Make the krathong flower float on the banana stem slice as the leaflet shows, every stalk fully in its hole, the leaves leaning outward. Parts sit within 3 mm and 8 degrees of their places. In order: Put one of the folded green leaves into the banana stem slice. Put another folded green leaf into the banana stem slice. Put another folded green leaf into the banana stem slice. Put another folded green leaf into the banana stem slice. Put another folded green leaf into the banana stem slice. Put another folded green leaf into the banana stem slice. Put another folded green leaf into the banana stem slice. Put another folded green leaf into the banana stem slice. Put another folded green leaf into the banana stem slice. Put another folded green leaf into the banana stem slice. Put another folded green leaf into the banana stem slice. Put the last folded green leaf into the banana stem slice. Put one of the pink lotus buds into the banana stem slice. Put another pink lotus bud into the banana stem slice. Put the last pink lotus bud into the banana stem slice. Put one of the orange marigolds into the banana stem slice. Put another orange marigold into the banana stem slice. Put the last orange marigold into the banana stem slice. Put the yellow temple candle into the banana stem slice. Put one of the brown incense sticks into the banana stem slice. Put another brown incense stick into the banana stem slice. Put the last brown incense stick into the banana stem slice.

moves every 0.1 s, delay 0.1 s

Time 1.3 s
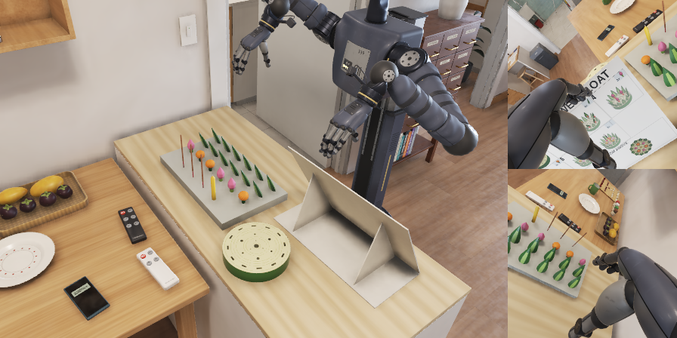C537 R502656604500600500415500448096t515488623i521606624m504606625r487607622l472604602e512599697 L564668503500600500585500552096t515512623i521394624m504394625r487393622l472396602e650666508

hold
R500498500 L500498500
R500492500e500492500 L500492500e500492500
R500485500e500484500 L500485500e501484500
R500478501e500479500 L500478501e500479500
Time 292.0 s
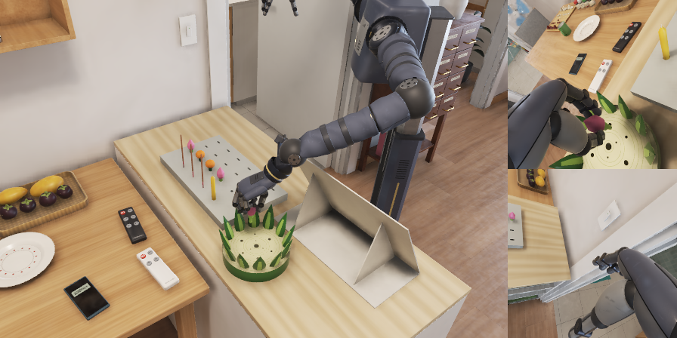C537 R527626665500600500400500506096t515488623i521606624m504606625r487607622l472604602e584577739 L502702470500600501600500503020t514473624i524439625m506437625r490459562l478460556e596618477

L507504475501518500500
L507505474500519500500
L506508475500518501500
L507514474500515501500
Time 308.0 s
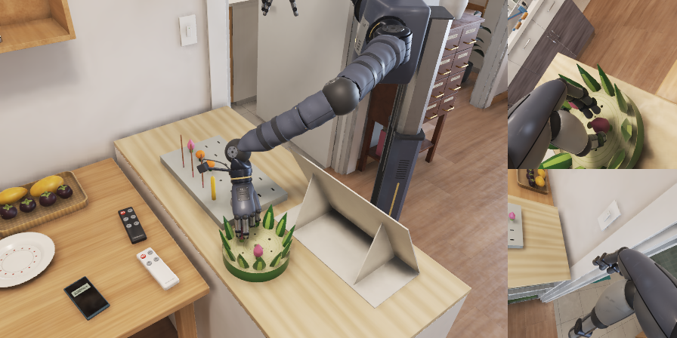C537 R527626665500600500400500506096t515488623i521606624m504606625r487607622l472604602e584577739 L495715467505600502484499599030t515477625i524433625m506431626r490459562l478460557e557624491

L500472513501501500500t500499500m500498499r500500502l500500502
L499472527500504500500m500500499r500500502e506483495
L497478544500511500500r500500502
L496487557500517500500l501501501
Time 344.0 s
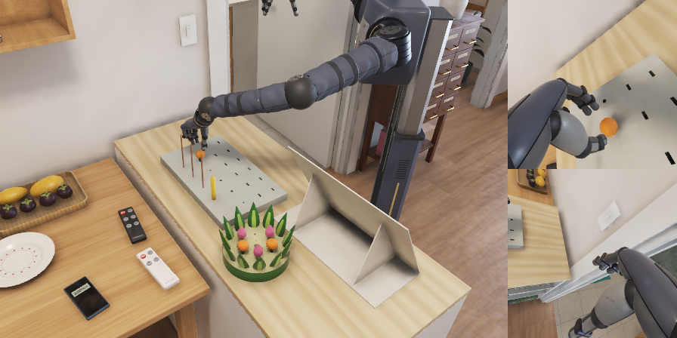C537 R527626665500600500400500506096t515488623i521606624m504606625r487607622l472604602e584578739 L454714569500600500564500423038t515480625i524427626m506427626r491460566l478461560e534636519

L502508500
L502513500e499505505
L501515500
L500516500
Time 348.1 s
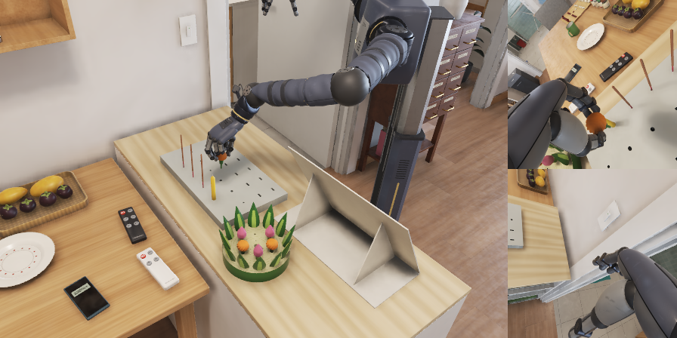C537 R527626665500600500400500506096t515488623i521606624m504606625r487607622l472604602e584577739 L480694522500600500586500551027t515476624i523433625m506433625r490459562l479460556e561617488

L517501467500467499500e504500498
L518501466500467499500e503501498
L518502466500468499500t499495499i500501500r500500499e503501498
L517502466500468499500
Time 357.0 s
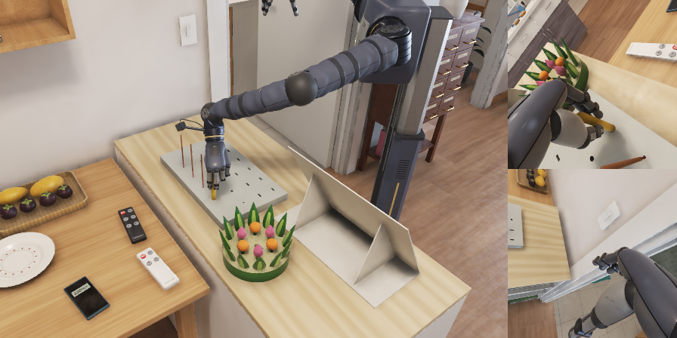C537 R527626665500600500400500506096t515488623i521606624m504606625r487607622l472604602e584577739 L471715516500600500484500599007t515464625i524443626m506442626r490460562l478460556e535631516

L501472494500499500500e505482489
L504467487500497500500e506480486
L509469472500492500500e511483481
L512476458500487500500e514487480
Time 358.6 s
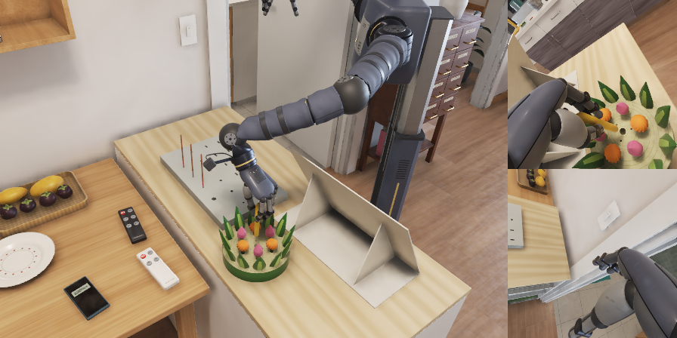C537 R527626665500600500400500506096t515488623i521606624m504606625r487607622l472604602e584577739 L506703463500600500427500568007t516464625i524443626m506442626r490460562l478460556e560624489

L500512500
hold
hold
hold
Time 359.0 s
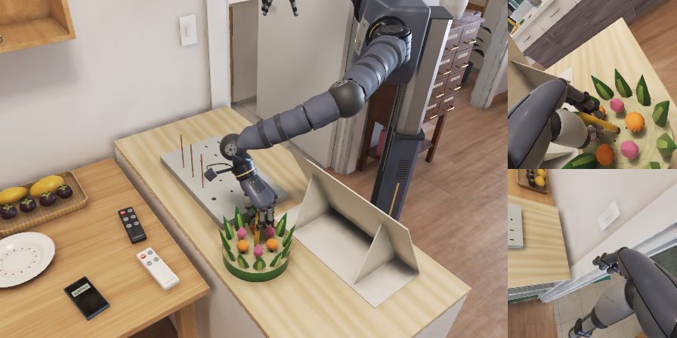C537 R527626665500600500400500506096t515488623i521606624m504606625r487607622l472604602e584577739 L506707462500600499427500568007t516464625i524443626m506442626r490460562l478460556e559626490

L498500501501500497500
L496500501502500495500
hold
L499500500
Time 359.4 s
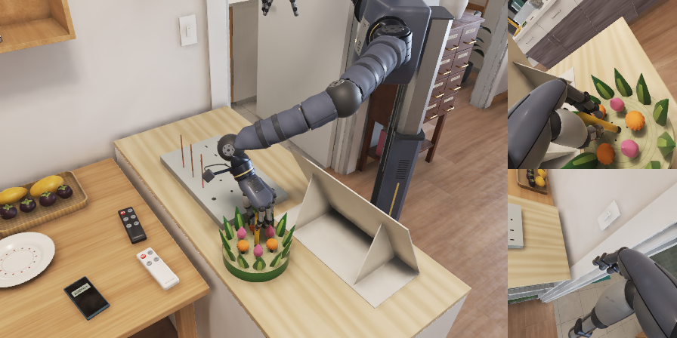C537 R527626665500600500400500506096t515488623i521606624m504606625r487607622l472604602e584577739 L505707463504600501427502568007t516464625i524443626m506442626r490460562l478460556e556627492

hold
hold
L500503499
L499506499
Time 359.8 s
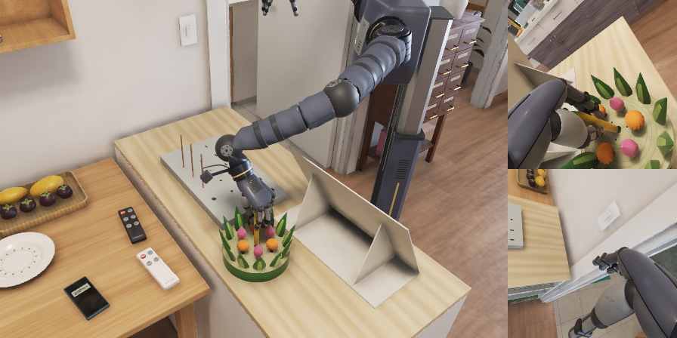C537 R527626665500600500400500506096t515488623i521606624m504606625r487607622l472604602e584577739 L505707463504600501427502568007t516464625i524443626m506442626r490460562l478460556e556627492

L500506500
L501504501
L502503500
L501503500
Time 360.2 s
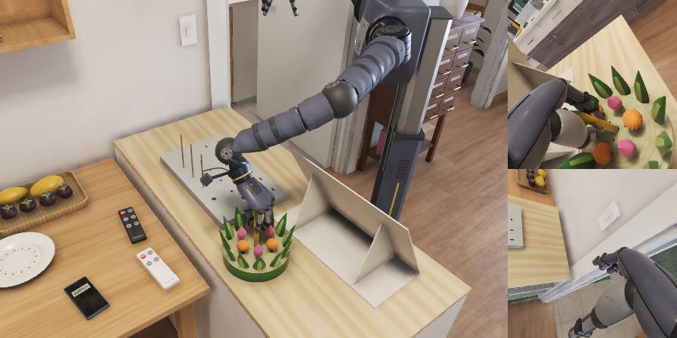C537 R527626665500600500400500506096t515488623i521606624m504606625r487607622l472604602e584577739 L505710463504600501427502568007t516464625i524443626m506442626r490460562l478460556e556628493

L500504500
L499504501
L500503500
hold
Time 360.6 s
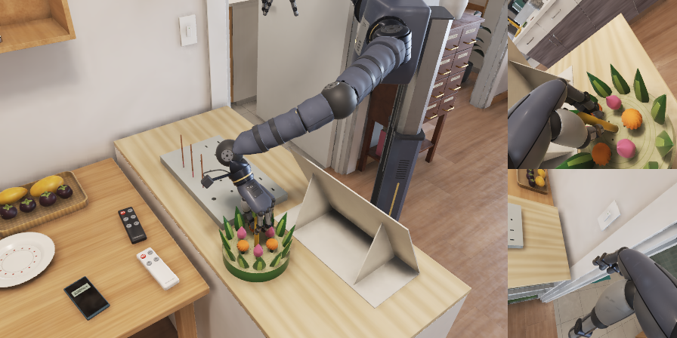C537 R527626665500600500400500506096t515488623i521606624m504606625r487607622l472604602e584577739 L505711463504600501427502568007t516464625i524443626m506442626r490460562l478460556e555629493

hold
hold
L500505500
L500510500
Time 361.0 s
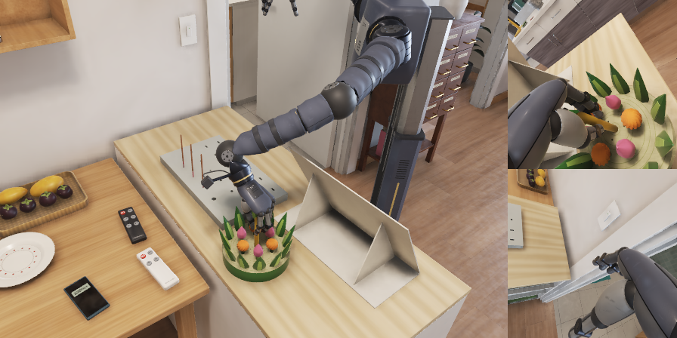C537 R527626665500600500400500506096t515488623i521606624m504606625r487607622l472604602e584577739 L505712462504600501427502568007t516464625i524443626m506442626r490460562l478460556e555629494

L500512501
L500511500
hold
hold
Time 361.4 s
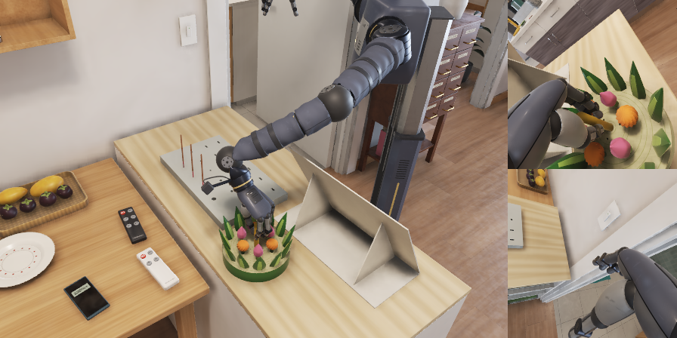C537 R527626665500600500400500506096t515488623i521606624m504606625r487607622l472604602e584577739 L505717462504600501427502568007t516464625i524443626m506442626r490460562l478460556e554632495

hold
hold
Lt500498499m500501499
L500499500t500501500i500501500m500501500
L500498500t500502500i500498500m500499500
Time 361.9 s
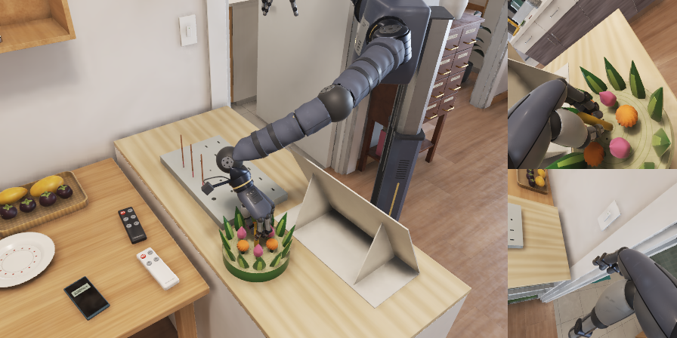C537 R527626665500600500400500506096t515488623i521606624m504606625r487607622l472604602e584577739 L505717462504600501427502568007t515465625i524443626m506442626r490460562l478460556e554632495

L500496500t500503500i500497500m500497500
L500491501t500503500i500495500m500495500
L500486501t500507500i500491500m500492500r500500501l500500501
L500480500t500505500m500494500r500500502l500500502e503486495
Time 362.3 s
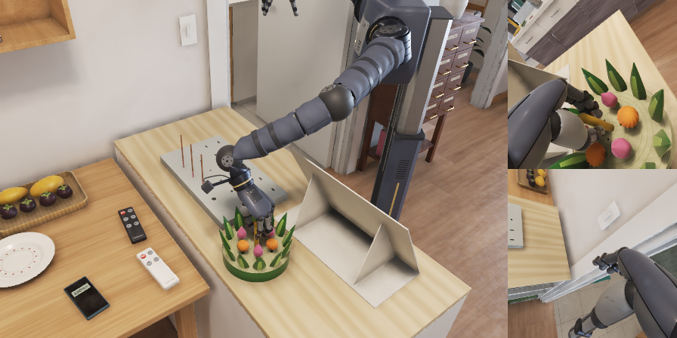C537 R527626665500600500400500506096t515488623i521606624m504606625r487607622l472604602e584577739 L505714463504600501427502568014t515468625i524440626m506438626r490460562l478460556e555630494

L501475500m500497500l501501502e506485493
L498467503i499499500r500500502l501501502e507484493
L494462509500502500500r500500502
L484464524500506500500l500500501
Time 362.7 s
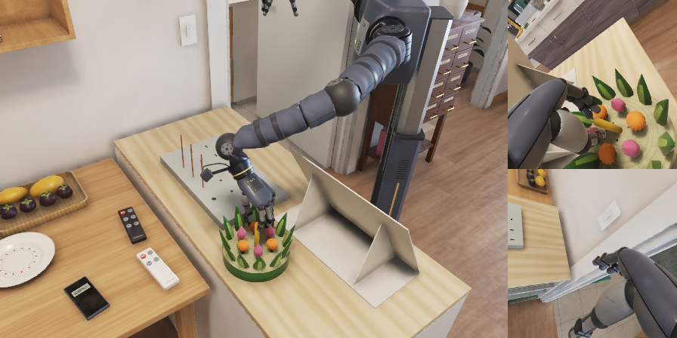C537 R527626665500600500400500506096t515488623i521606624m504606625r487607622l472604602e584577739 L505702463504600501427502568024t515472625i524433626m506433626r490460565l479461559e558623491

L475472540500510500500
L468481550499514501500
L465487554499516501500e476492518
L464490555500516501500
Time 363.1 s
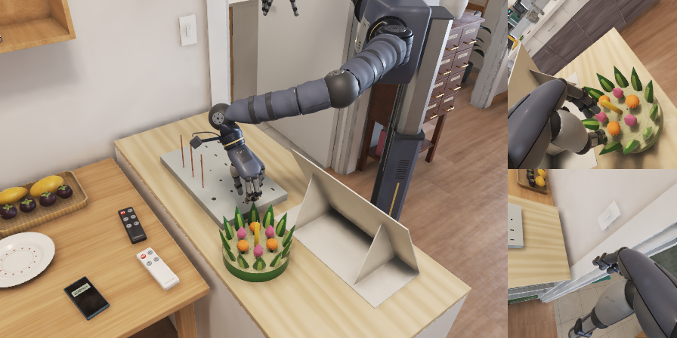C537 R527626665500600500400500506096t515488623i521606624m504606625r487607622l472604602e584577739 L494691481503600500440502580024t515473625i523434626m506433626r490460566l478461559e551619496

L464491555501516501500
L466493555500516501500
L466493554500516501500
L466494553501516501500
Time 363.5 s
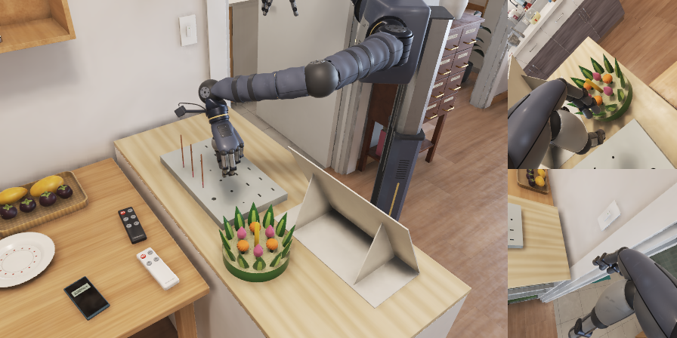C537 R527626665500600500400500506096t515488623i521606624m504606625r487607622l472604602e584577739 L478687504501600499460501592024t515473625i523434626m506433626r490460566l478461559e540618507

L467496551501515501500e476497534
L471501546500513501500
L475507539500510501500
L483516526500506501500
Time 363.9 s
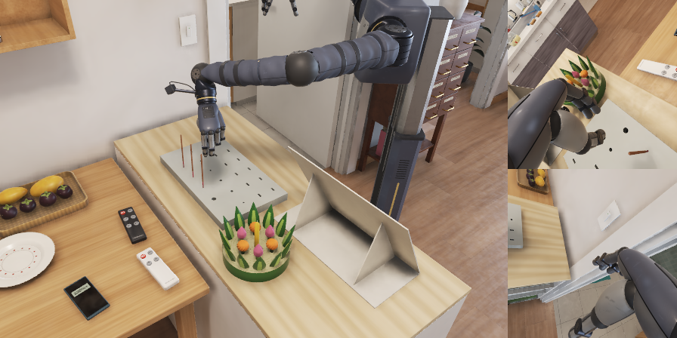C537 R527626665500600500400500506096t515488623i521606624m504606625r487607622l472604602e584577739 L465687525501600500480501598024t515473625i523434626m506433626r490460566l478461559e530619522

L490520514
L496514505
L499505502
hold
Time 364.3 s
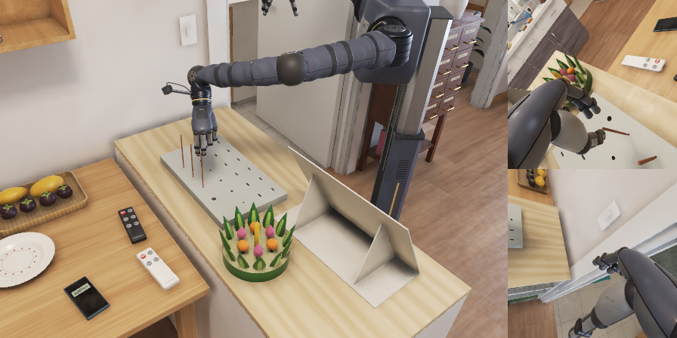C537 R527626665500600500400500506096t515488623i521606624m504606625r487607622l472604602e584577739 L461693530500600499483501599024t515473625i523434626m506433626r490460566l478461559e528623527

hold
L501505502500501500500t500495500i500505500m500505500
L501511504t500494500i500506500m500506500
L500515503t500498499i500501499m500501499
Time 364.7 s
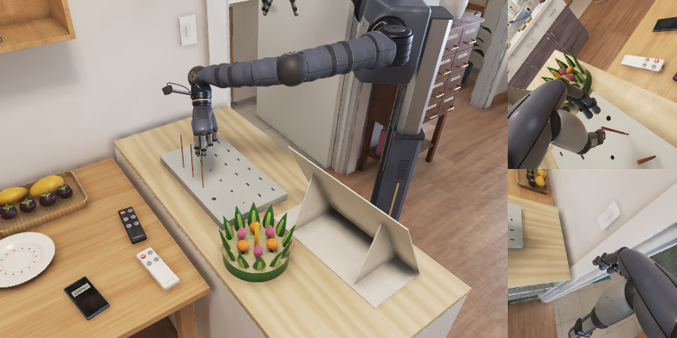C537 R527626665500600500400500506096t515488623i521606624m504606625r487607622l472604602e584577739 L461694531500600500484500599019t515471625i523436626m506436626r490460566l478461559e528624527

L500515502t500498499i500501499m500501499r500500499
L500514501t499500500m500501500r500500501
L500511500t500499500i500502500m500502500r500500499
L500507499t500499500l500500499
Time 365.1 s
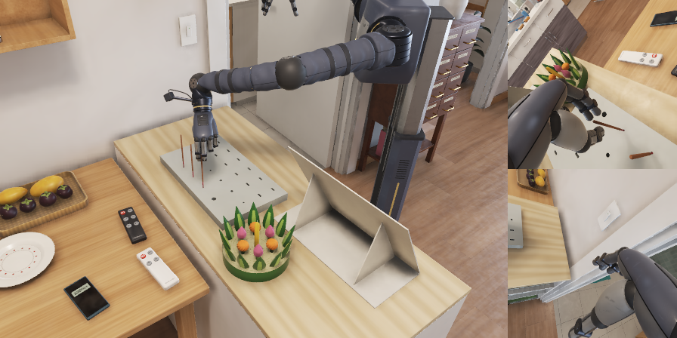C537 R527626665500600500400500506096t515488623i521606624m504606625r487607622l472604602e584577739 L461701532500600500484500599015t515468624i523438625m506438625r490460566l478461559e528627529

L501505500
L500503500
L500501500
hold
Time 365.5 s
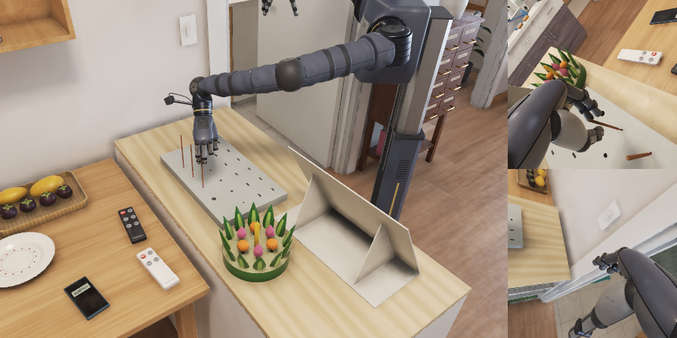C537 R527626665500600500400500506096t515488623i521606624m504606625r487607622l472604602e584577739 L461703532500600500484500599013t515467624i523439625m506439625r490460565l478461558e528628530

hold
Lt500498500i500502500m500503500r500500501l501500501
Lt500496500i500503500m500504500
Lm500504500
Lt500496500i500504500m500505500
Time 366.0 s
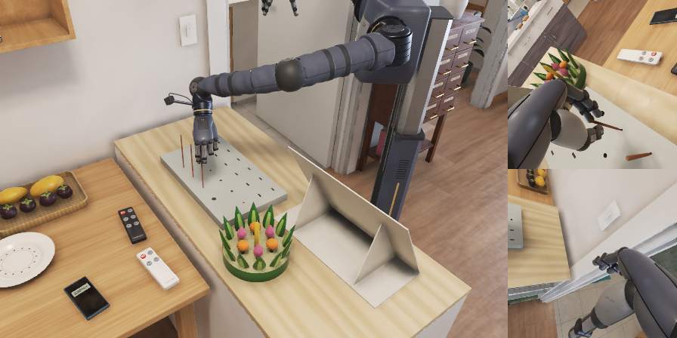C537 R527626665500600500400500506096t515488623i521606624m504606625r487607622l472604602e584577739 L461703532500600500484500599007t515464624i523442625m506443625r490460566l479461559e528628530

Lt500497500m500504500
Lt500497500i500504500m500505500
Lt500497500i500504500m500504500
Lt500497500i500504500
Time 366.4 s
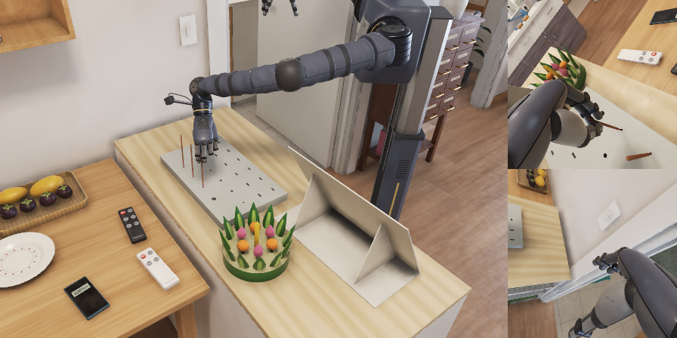C537 R527626665500600500400500506096t515488623i521606624m504606625r487607622l472604602e584577739 L461702532500600500484500599000t515461624i524446625m506448625r490460566l479461559e528628530

Lt500496500i500504500
L499500500t499500500i500499500
Li500499500r500500499l500500499
L499499500t500499500i500501500m500502500
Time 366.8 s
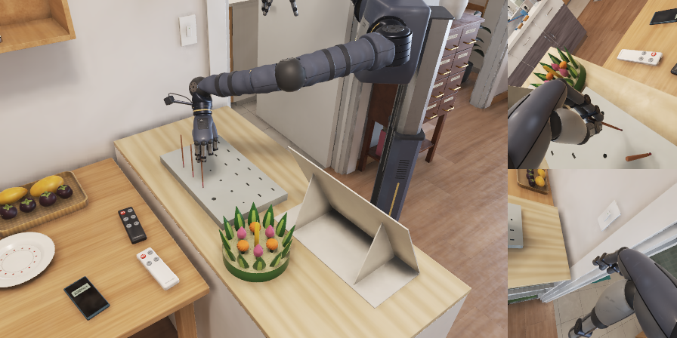C537 R527626665500600500400500506096t515488623i521606624m504606625r487607622l472604602e584577739 L461702532500600500484500599000t515460624i524447625m506449625r490460566l479461559e528628530

L499498500
L500495500
L500492500t500498499m500502499
L500490500e500491498
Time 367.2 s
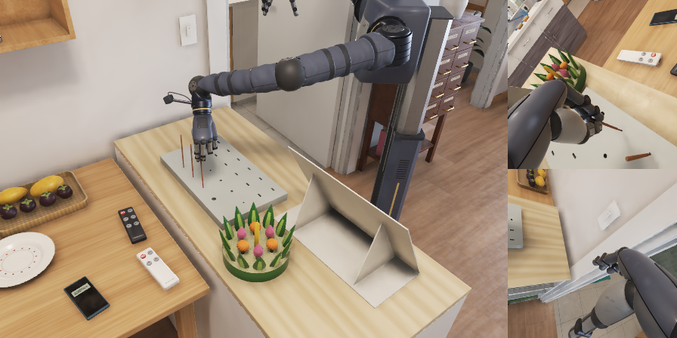C537 R527626665500600500400500506096t515488623i521606624m504606625r487607622l472604602e584577739 L460701532500600500484500599000t515459625i524448626m506450625r490460565l479461559e528627530

L501490500
L500493500r500500499
hold
hold
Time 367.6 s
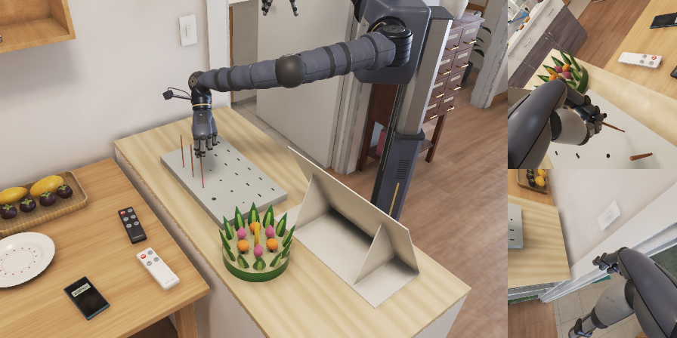C537 R527626665500600500400500506096t515488623i521606624m504606625r487607622l472604602e584577739 L460698532500600500484500599000t515458624i524448626m506451625r490460564l479461558e527625529

hold
hold
L501493500
L501486499
L502480496
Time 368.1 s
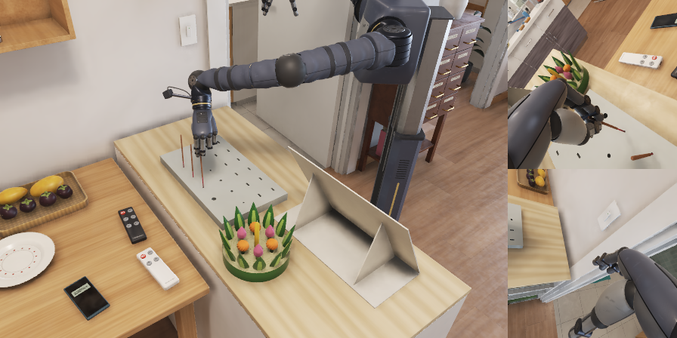C537 R527626665500600500400500506096t515488623i521606624m504606625r487607622l472604602e584577739 L460695532500600500484500599000t515458624i524448626m506452625r490460564l479461558e528624528

L505477491
L511474481m500499500
L516473471
L522473460e523480461
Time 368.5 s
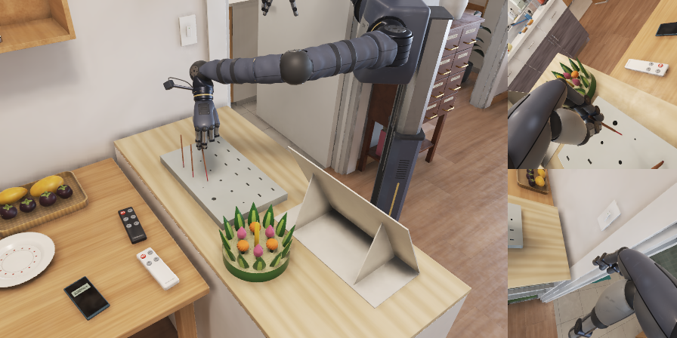C537 R527627665500600500400500506096t515488623i521606624m504606625r487607622l472604602e584577739 L465684524500600499484500599000t515458624i524449626m506451625r490460564l479461558e532617518

L527474453
L530476448
L531478446
L531478446
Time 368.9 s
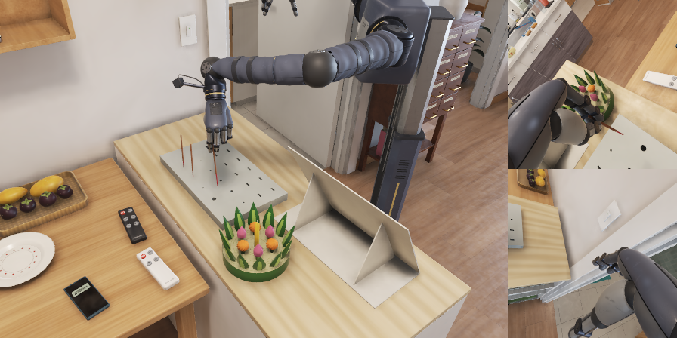C537 R527626665500600500400500506096t515488623i521606624m504606625r487607622l472604602e584577739 L477674503500600500484500599000t515458624i524449626m506451625r490460564l479461558e547611500

L531478446500499500500
L531478446e542494471
L531479446e541497475
L529482450500500500500e539501479
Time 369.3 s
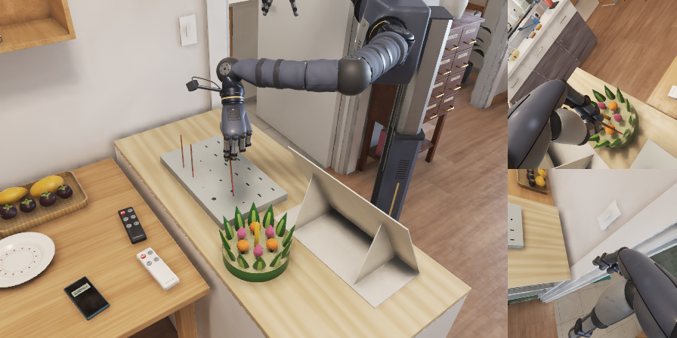C537 R527626665500600500400500506096t515488623i521606624m504606625r487607622l472604602e584577739 L490665480499600500484500599000t515458624i524449626m506451625r490460564l479461558e565610487

L527488454e535504483
L522497461e528505488
L517505469e520506492
L510513481e513506495
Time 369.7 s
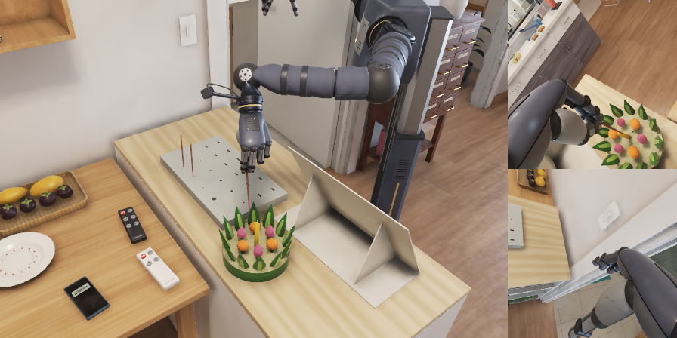C537 R527626665500600500400500506096t515488623i521606624m504606625r487607622l472604602e584577739 L500663463499600500484499599000t515458624i524449626m506451625r490460564l479461558e577612481

L505517492e505505498
L501512498e501501500
hold
hold
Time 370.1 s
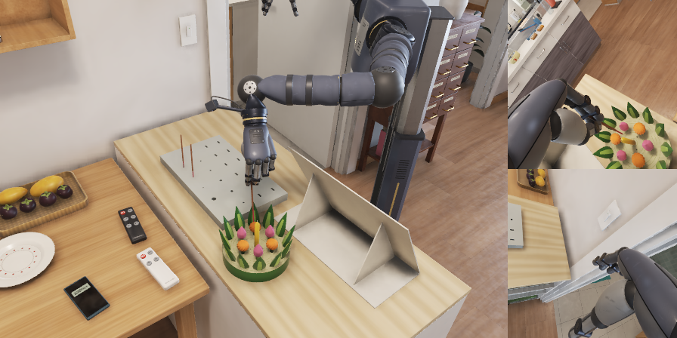C537 R527626665500600500400500506096t515488623i521606624m504606625r487607622l472604602e584577739 L501668460499600500484500599000t515458624i524449626m506451625r490460564l479461558e578613481

hold
L501501502499500502500
L501503502498500504500
L501508502498500503500
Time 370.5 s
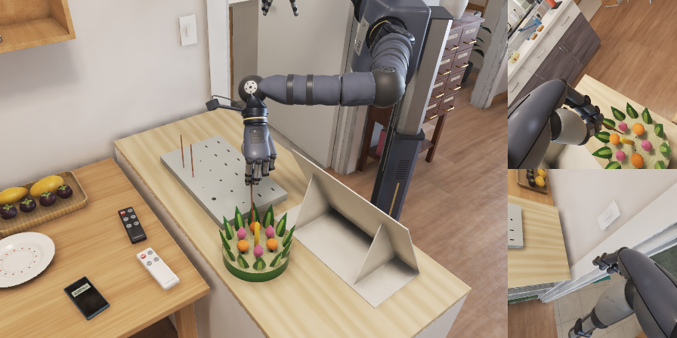C537 R527626665500600500400500506096t515488623i521606624m504606625r487607622l472604602e584577739 L501668461496600499484501599000t515458624i524449626m506451625r490460564l479461558e579613480

L500514502498500502500
L500524501
L500533500
L500535500
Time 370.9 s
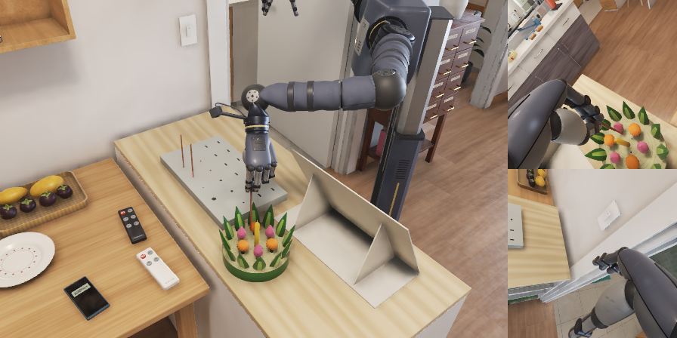C537 R527626665500600500400500506096t515488623i521606624m504606625r487607622l472604602e584577739 L501678461495600497484502599000t515458624i524449626m506451625r490460564l479461558e579615480

L500532500
L500526500
L500519500
L500511501
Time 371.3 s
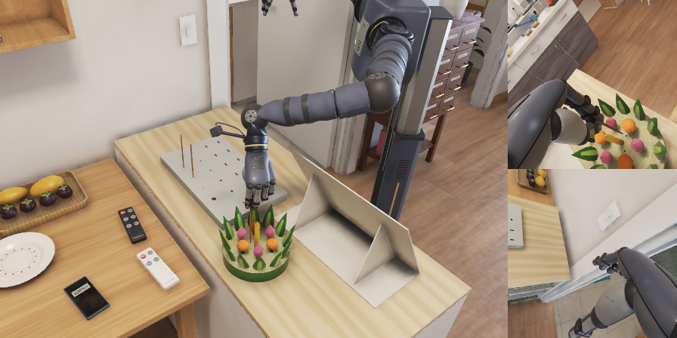C537 R527626665500600500400500506096t515488623i521606624m504606625r487607622l472604602e584577739 L501689461495600497484502599000t515458624i524449626m506451625r490460564l479461558e576617481

L500506500
L501503500
hold
hold
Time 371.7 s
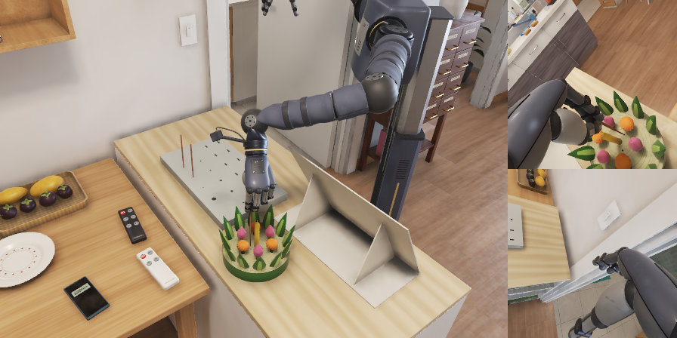C537 R527626665500600500400500506096t515488623i521606624m504606625r487607622l472604602e584577739 L501691461495600497484502599000t515458624i524449626m506451625r490460564l479461558e576617481

hold
L499502500
L499505500
L499506500
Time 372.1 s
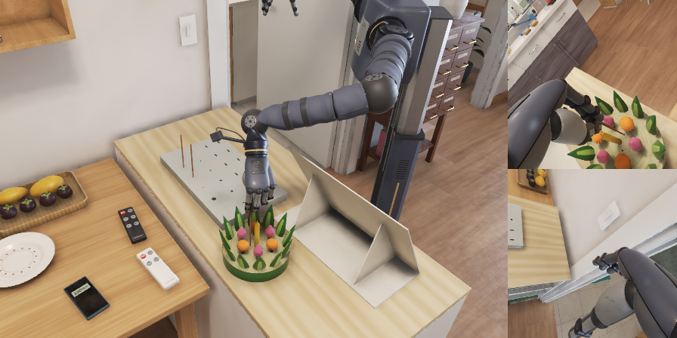C537 R527626665500600500400500506096t515488623i521606624m504606625r487607622l472604602e584577739 L501692461495600497484502599000t515458624i524449626m506451625r490460564l479461558e575618481

L500504500
L501503500
L501504500
L500504500
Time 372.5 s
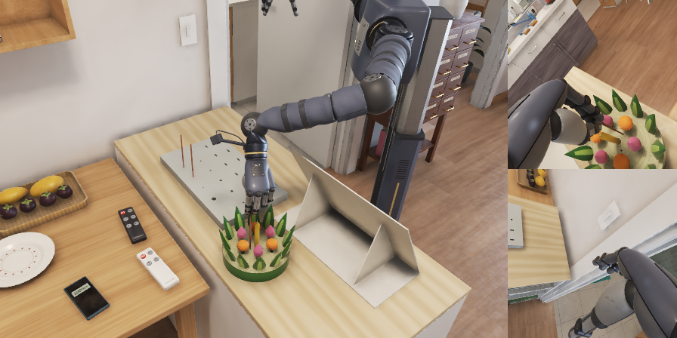C537 R527626665500600500400500506096t515488623i521606624m504606625r487607622l472604602e584577739 L501694461495600497484502599000t515458624i524449626m506451625r490460564l479461558e575618482

L500504500
hold
hold
hold
